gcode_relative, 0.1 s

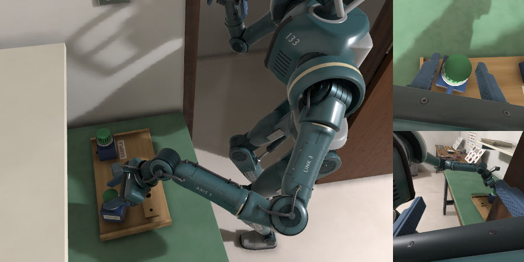R 291 -131 382, -3 100 -7, 93 5 35, 110. L 586 405 121, 72 4 -70, 6 -100 0, 56. Base. Camera 378 843 918, -1 -65 -76, -100 -4 5

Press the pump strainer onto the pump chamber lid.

T2 G91 G1 X-4.2 Y0.1 Z9.8 A0.0 B0.0 C0.0 S73.4
